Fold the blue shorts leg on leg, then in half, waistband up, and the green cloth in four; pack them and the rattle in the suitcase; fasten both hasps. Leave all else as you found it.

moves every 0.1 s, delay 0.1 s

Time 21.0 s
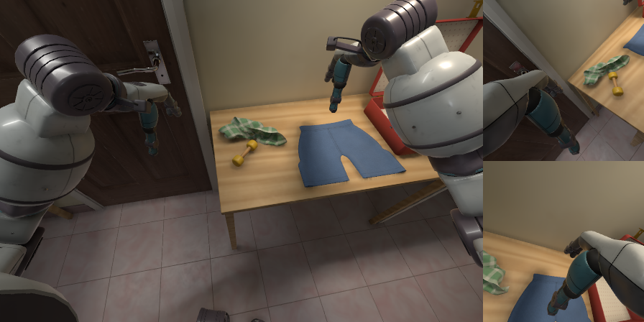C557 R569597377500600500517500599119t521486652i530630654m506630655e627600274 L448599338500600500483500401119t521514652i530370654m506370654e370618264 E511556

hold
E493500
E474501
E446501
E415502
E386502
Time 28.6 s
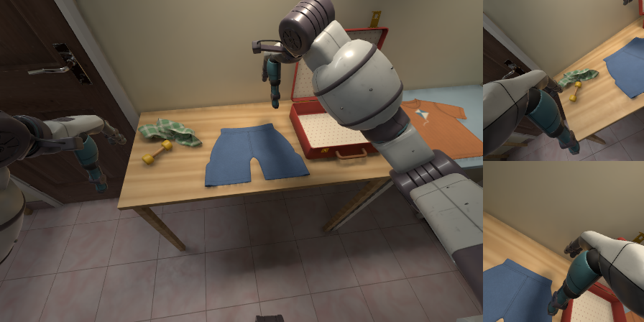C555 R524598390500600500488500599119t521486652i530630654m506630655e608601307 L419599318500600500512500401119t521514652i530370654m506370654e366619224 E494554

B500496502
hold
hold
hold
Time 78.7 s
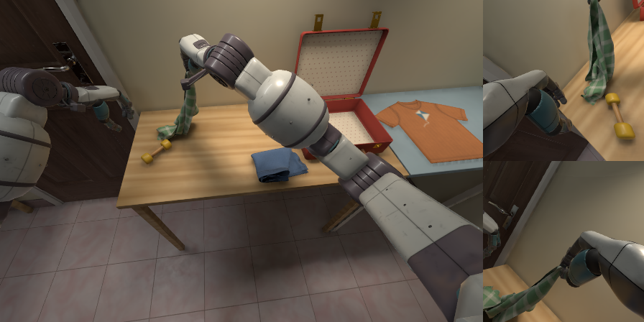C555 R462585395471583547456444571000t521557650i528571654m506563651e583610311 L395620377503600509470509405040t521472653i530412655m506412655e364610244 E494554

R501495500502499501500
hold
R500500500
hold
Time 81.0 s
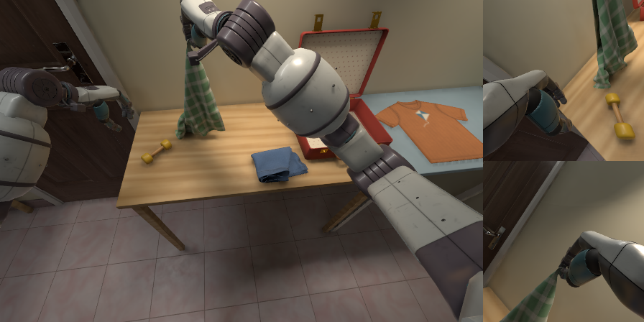C555 R467560393463573558461431562000t521557650i528571654m506563651e586605314 L395620377503600509470509405040t521472653i530412655m506412655e364610244 E494554

R505477495503500502500
R506480495503500502500
R505482495503500502500
R504483496503500501500
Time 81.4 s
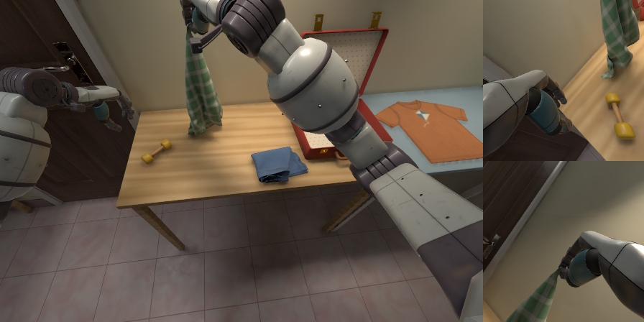C555 R469551391461569561463428558000t521557650i528571654m506563651e587603315 L395620377503600509470509405040t521472653i530412655m506412655e364610244 E494554

R503486496502500501500e504494503
R503489497502500501500
R502494498
hold
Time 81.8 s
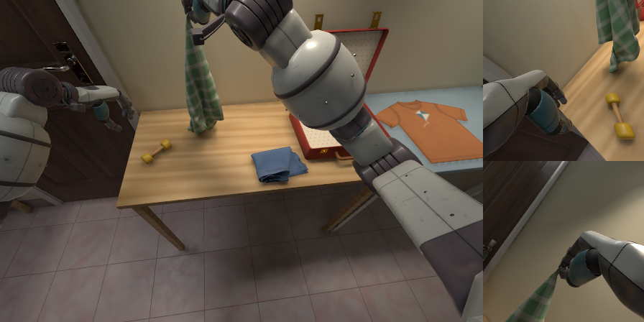C555 R470546390460567563464426556000t521557650i528570654m506563651e588601316 L395620377503600509470509405040t521472653i530412655m506412655e364610244 E494554

R500500500
hold
hold
hold
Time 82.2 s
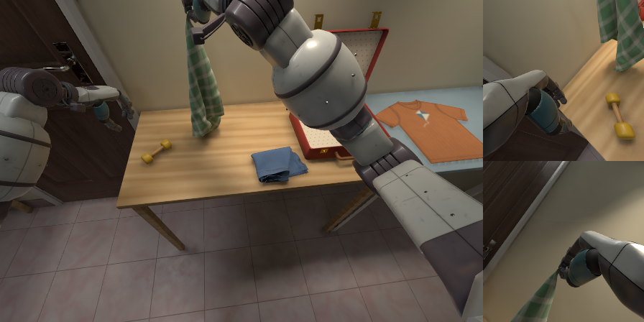C555 R470546390460567563464426556000t521557650i528570654m506563651e588601316 L395620377503600509470509405040t521472653i530412655m506412655e364610244 E494554

hold
hold
hold
hold
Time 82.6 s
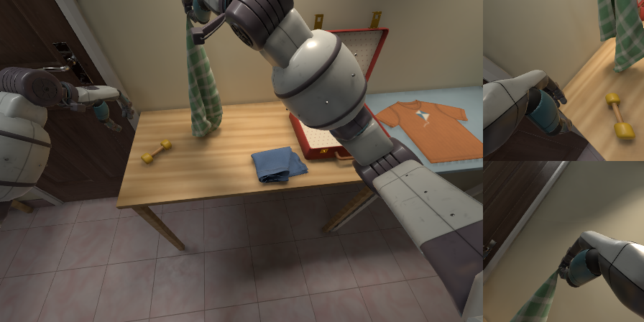C555 R470546390460567563464426556000t521557650i528570654m506563651e588601316 L395620377503600509470509405040t521472653i530412655m506412655e364610244 E494554

hold
hold
hold
hold
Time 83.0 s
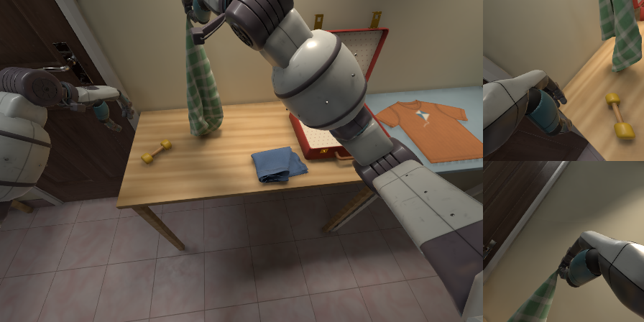C555 R470546390460567563464426556000t521557650i528570654m506563651e588601316 L395620377503600509470509405040t521472653i530412655m506412655e364610244 E494554

hold
hold
hold
hold
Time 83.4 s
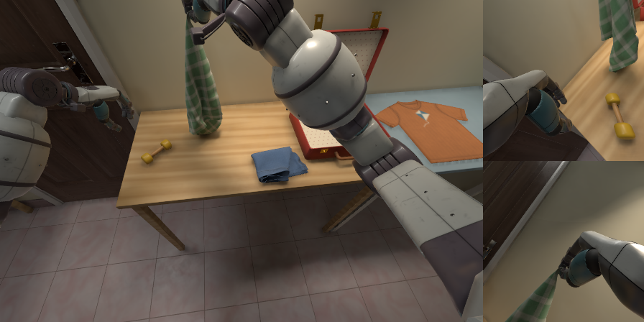C555 R470546390460567563464426556000t521557650i528570654m506563651e588601316 L395620377503600509470509405040t521472653i530412655m506412655e364610244 E494554

hold
hold
hold
hold
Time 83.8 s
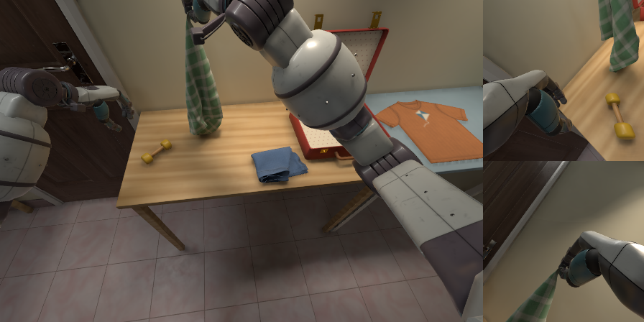C555 R470546390460567563464426556000t521557650i528570654m506563651e588601316 L395620377503600509470509405040t521472653i530412655m506412655e364610244 E494554

hold
hold
hold
hold
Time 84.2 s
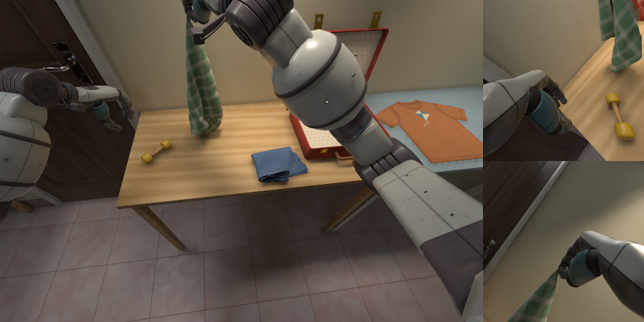C555 R470546390460567563464426556000t521557650i528570654m506563651e588601316 L395620377503600509470509405040t521472653i530412655m506412655e364610244 E494554

hold
hold
hold
hold
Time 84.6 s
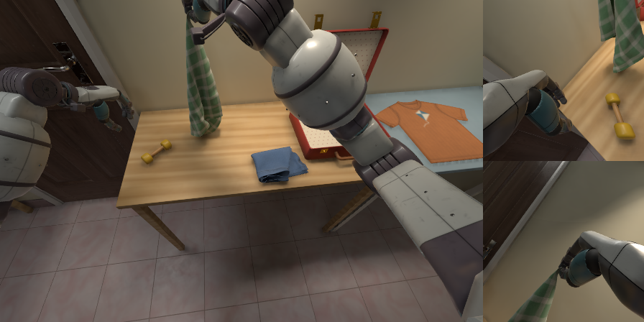C555 R470546390460567563464426556000t521557650i528570654m506563651e588601316 L395620377503600509470509405040t521472653i530412655m506412655e364610244 E494554

hold
R501500499500499500500 L504499501499501499500
R502500498500498500500 L507498502498501497500
R503500498500497501500 L510497503498501496500
R503500498500497501500 L512497503497502495500
R503499497500496500500 L513497503497502495500
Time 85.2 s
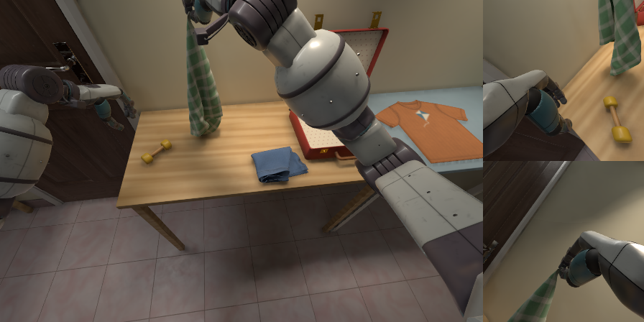C555 R471546389458567561463426555000t521557650i528570654m506563651e591601315 L398619378508600506469508405040t521472653i530412655m506412655e366610247 E494554

R503499497500496500500 L514496504497502494500
R504499496500496500500 L515496504497502493500
R505500496500496500500 L516496504497502493500
R505499496500495500500 L518496505496502493500
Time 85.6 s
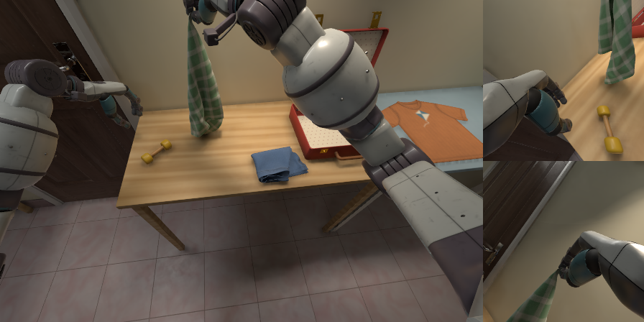C555 R473546387455567559459426553000t521557650i528570654m506563651e596600314 L405618379517599501467507406040t521472653i530412655m506412655e369611252 E494554

R505500496500495500500 L519496506496502492500
R505500496499495501500 L520495506496502492500
R504500496499494501500 L520495505496503492500
R505499496500494500500 L520496506496503491500
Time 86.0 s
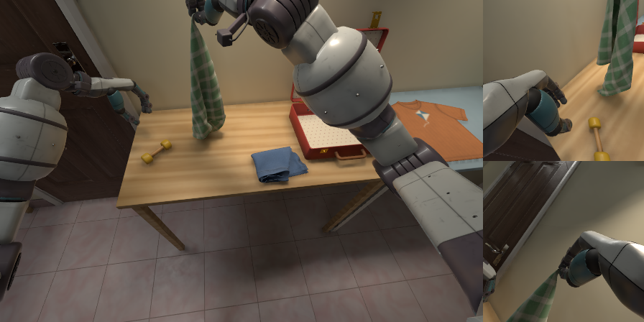C555 R475546385450567555455426550000t521557650i528570654m506563651e601598313 L415615381530595494463506407040t521472653i530412655m506412655e374612258 E494554

R505499495500494500500 L521496506495503491500
R505500495500494500500 L521496506495502491500
R505500496500494500500 L522496506495502492500
R505500496500494500500 L522496506495502492500
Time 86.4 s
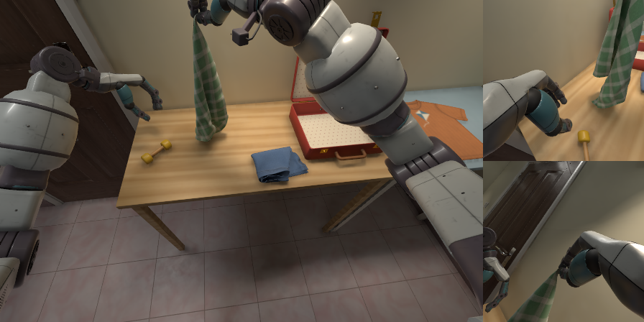C555 R476545383446567551451426546000t521557650i528570654m506563651e607595312 L424614384540591487461504408040t521472653i530412655m506412655e379612265 E494554

R505499496500495500500 L522496507495503492500
R505500496499495500500 L521498506495503492500
R505500496499495501500 L520497506495502493500
R505499496500495501500 L519497505495502493500
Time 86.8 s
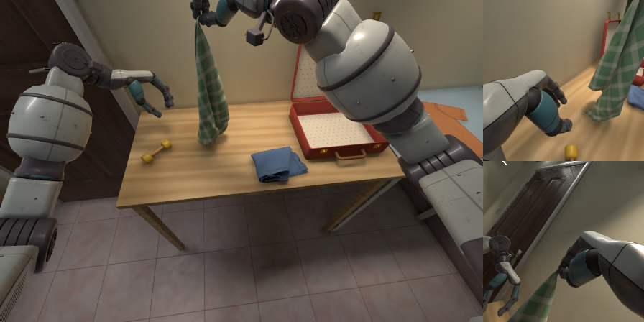C555 R478545381443567547448426542000t521557650i528570654m506563651e613592310 L433612386550584479457502410040t521472653i530412655m506412655e385613272 E494554

R504499496500495500500 L519498505495502493500
R504499497500496500500 L517498505496502494500
R503500497500496500500 L516498505496502495500
R503500497500496500500 L514499504497501495500
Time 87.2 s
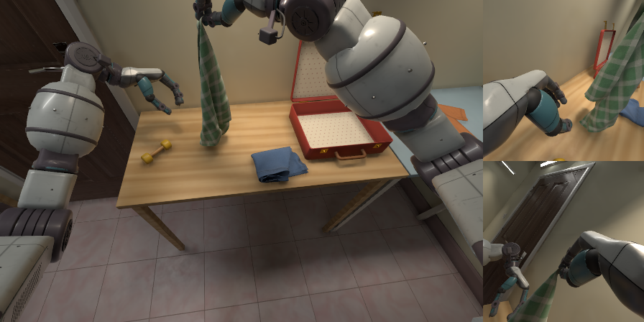C555 R480545380440567543446426539000t521557650i528570654m506563651e617589309 L441610388557577471454501411040t521472653i530412655m506412655e391612277 E494554

R503500497500496500500 L513499504497501495500
R502500497 L511499503497501496500
R502500498499498500500 L510498503498501497500
R501500499 L506500501499501498500
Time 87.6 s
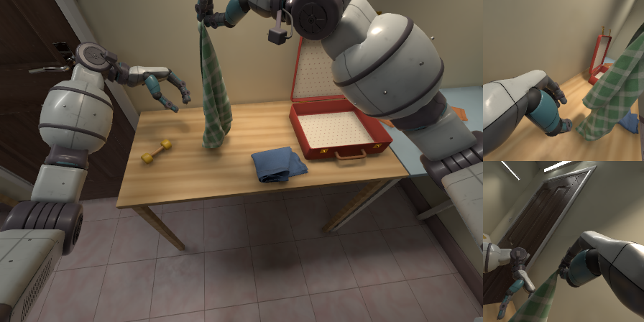C555 R481545378438567541444426536000t520557650i528570654m506563651e619587309 L447610389561572467453500412040t521472653i530412655m506412655e394613280 E494554

R500500499500499500500
L499500500
R500499500
hold
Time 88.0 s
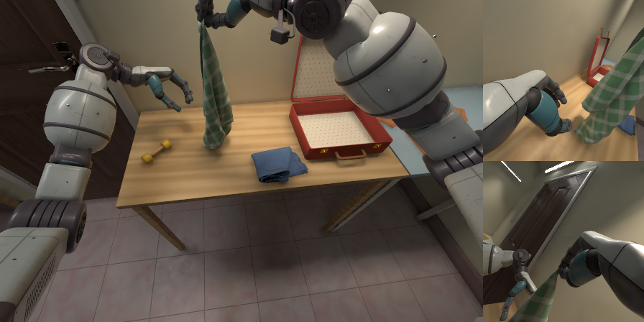C555 R481545378437567540443426536000t520557650i528570654m506563651e620587309 L448609390562571466452500412040t521472653i530412655m506412655e395613280 E494554

hold
hold
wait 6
R500500499500498500500 L501500500500501500500t500497500i500504500m500504500
R500500497500496500500 L502500500500502500500i500503500m500502500
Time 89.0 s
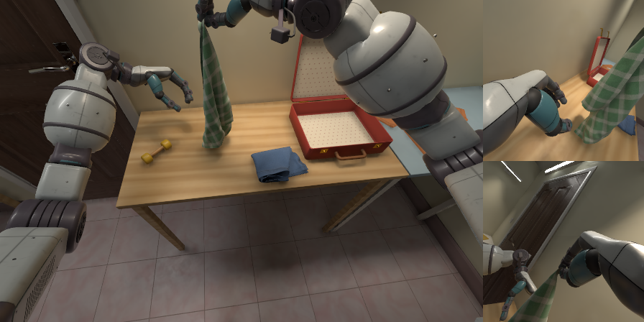C555 R481545378437567540443426536000t520557650i528570654m506563651e620587309 L448610390562571466452500412039t521472653i530412655m506412655e395613280 E494554

R500500497500494500500 L502500500501502501500t501486497i500509498m500505498
R500500497500493500500 L502501500501503501500t500498500i500502500m500503500
R500500496500493500500e508489500 L502501500501504501500t500497499i500503499m500502499
R499500496500492501500e507490500 L502501500501504501500t501490498i500508498m500504499
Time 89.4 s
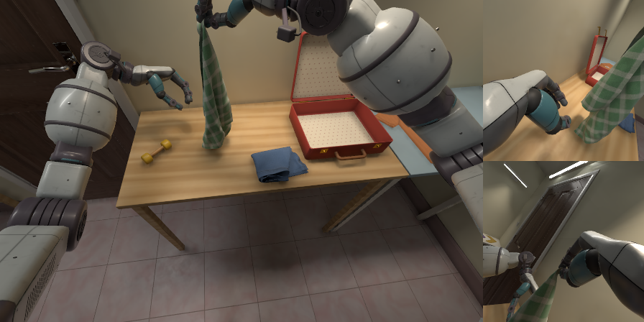C555 R481545376434567534440426531000t520557650i528570654m506563651e623583309 L449610390560572464448500414026t522464652i530419654m506417654e396612282 E494554

R500500496500492500500 L503500500501504501500t500501500i501500500m500500501
R500500496499491500500 L503500499501504501500t500496500i500502500m500502500
R499500495499490500500 L503501499501504501500t499508502i500493502m500498501
R499500495500490500500 L504501499501505502500
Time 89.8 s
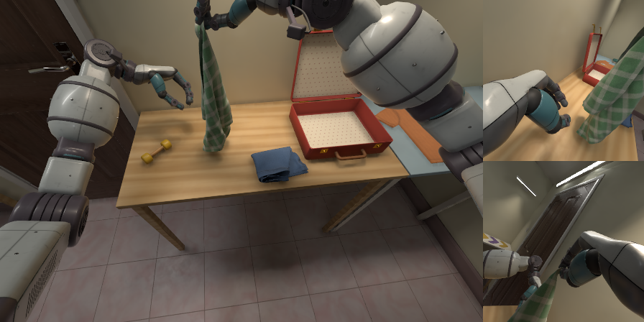C555 R481545374430567525437426523000t520557650i528570654m506563651e624581309 L450610389556573462443501418020t522461652i530422654m506418654e396610284 E494554

R499499495500490500500 L504501499501505502500i500496501
R499500495499489500500 L504501499501505501500
R499500494499488500500 L504501499501505501500
R499500494500488500500 L505501499501506502500
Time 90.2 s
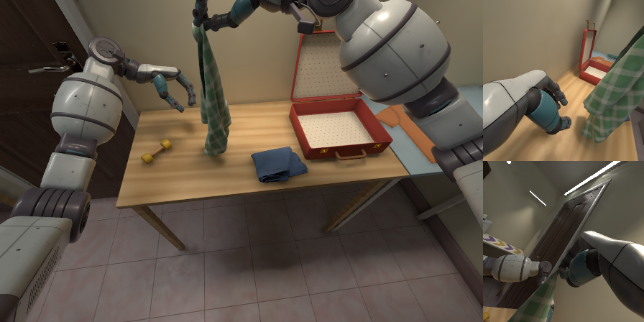C555 R480545371427567514434426513000t520557650i528570654m506563651e619584311 L451611389552575459437501422029t521467653i530417655m506417654e398609286 E494554

R498500494500488500500e487506506 L505501498501506502500
R498499494500488501500 L505501497502506502500
R499499493500487500500m501495497 L505501498502506502500
R499500493500487500500 L505501498501506502500
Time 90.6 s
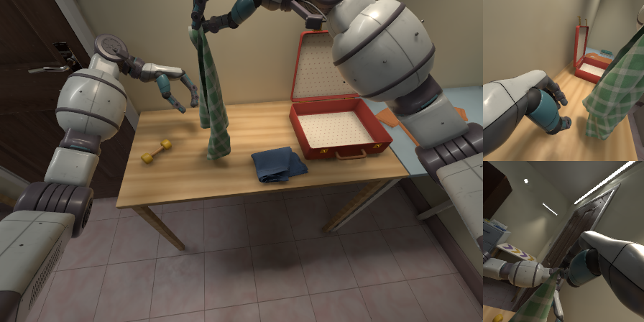C555 R480544368425566501434425501000t520557650i528570654m506563652e613587313 L453611388546578457430501428029t521467653i530417655m506417654e399607288 E494554

R498499494499487500500 L505501497501506502500
R498500494499487499500 L506502497502506502500
R498499493500487499500 L506502497502507501500
R497499493500487500500 L506501497501507501500
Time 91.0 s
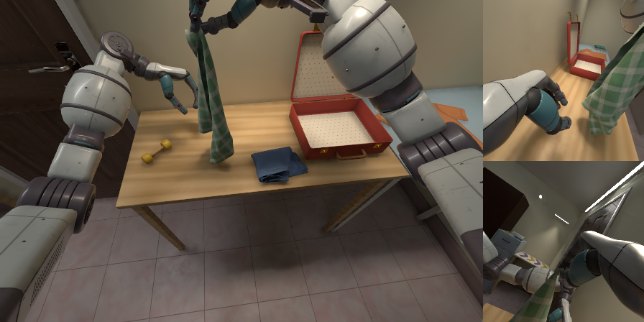C555 R479544364427567487434426488000t520557650i528569654m506563652e605588317 L456612386539580455424500435029t521467653i530417655m506417654e401605290 E494554

R497500494500487500500 L506501497501506501500
R497501494499487499500e483495510 L506501497502506501500
R498500494499487499500e484493510 L506502496502506501500
R498499493500487500500 L506501496502506501500
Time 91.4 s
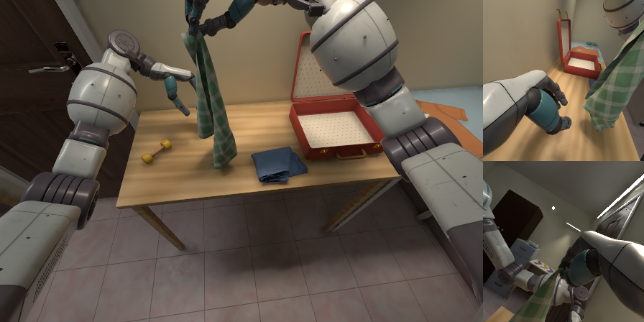C555 R478544360431567473438425476000t520557650i528569654m506563652e598587321 L458613385533582453418501443029t521467653i530417655m506417654e402605292 E494554

R498500493500488500500 L507502495502506501500
R497500494500488499500 L507502495502506501500
R497499495500489499500 L506502495501506501500
R497499494500489499500 L506501496501506501500
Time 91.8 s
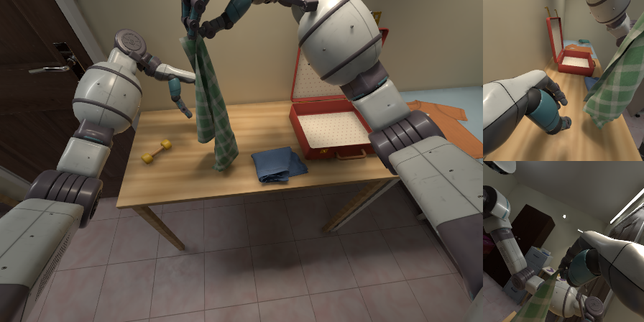C555 R478544357436567461444425465000t520557650i528569654m506563652e590586324 L461614383528584453413501450029t521467653i530417655m506417654e404604293 E494554

R498500494500489500500 L506502495501505501500
R498500494500489500500 L506502495501505501500
R498500495500490499500 L506502495501505500500
R498499495500491499500 L506501496501504500500
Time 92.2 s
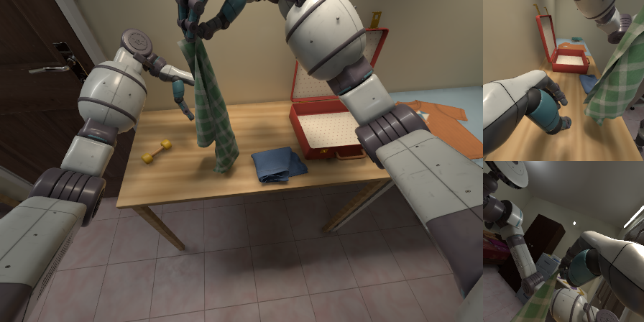C555 R477544354443567452450425456000t520557650i528569654m506563652e583584327 L463615381523585452410500457029t521467653i530417655m506417654e405604294 E494554

R498500495500492500500e489494505 L505502496501504501500e498499500
R498500495500492500500e490494505 L504501496501504501500e495496501
R498500496500492500500 L504501496501504500500e494495500
R498500497500493499500 L504501496501503500500e494495500
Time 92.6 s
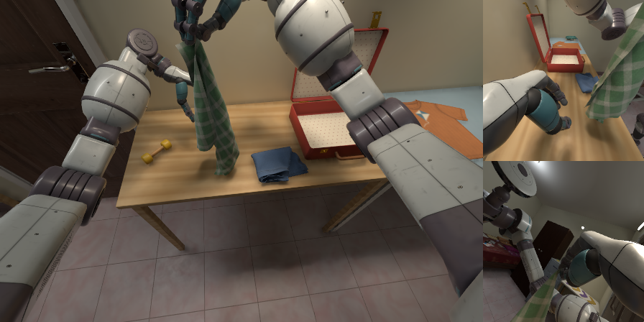C555 R477544352450567445455426450000t520557650i528569654m506563652e578582329 L465615379519586452407500463029t521467653i530417655m506417654e404603294 E494554

R498499497500494499500 L504501497501503500500
R499499497500495500500 L503501497501502500500
hold
hold
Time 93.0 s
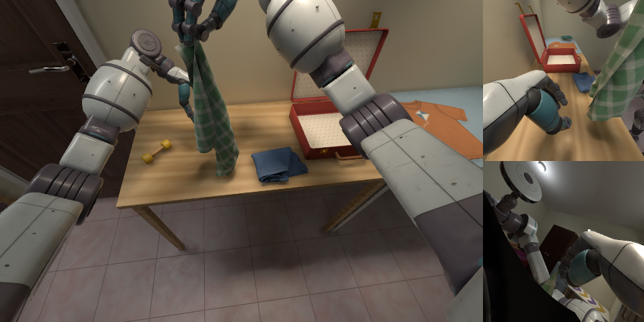C555 R476544350454567441459426447000t520557650i528569654m506563652e575581330 L467616378517587453406500466029t521467653i530417655m506417654e403603294 E494554

hold
hold
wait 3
L501501497
L503502494
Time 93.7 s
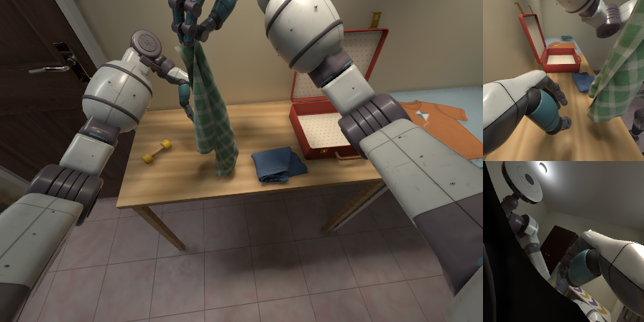C555 R476544350454567441459426447000t520557650i528569654m506563652e575581330 L467616378517587453406500466029t521467653i530417655m506417654e403603294 E494554

L504503491
L505503490
L505504489
L505504488
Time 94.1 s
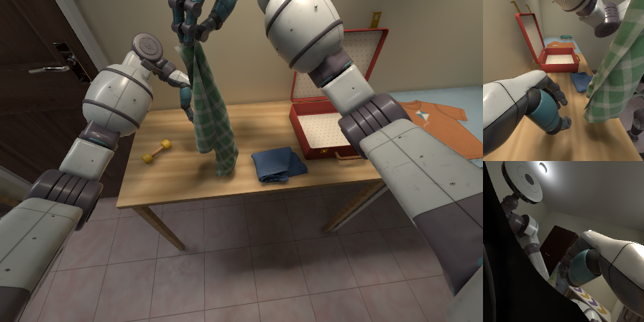C555 R476544350454567441459426447000t520557650i528569654m506563652e575581330 L469617374517587453406500466029t521467653i530417655m506417654e402606291 E494554

L505503488
L505503489
L505503491
L504502493
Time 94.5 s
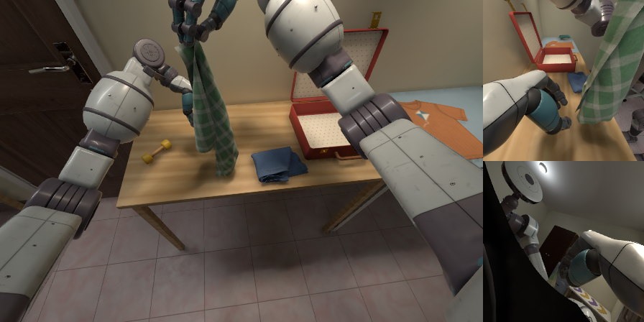C555 R476544350454567441459426447000t520557650i528569654m506563652e575581330 L471618369517587453406500466029t521467653i530417655m506417654e401609288 E494554

L502502496
hold
L500500500
hold
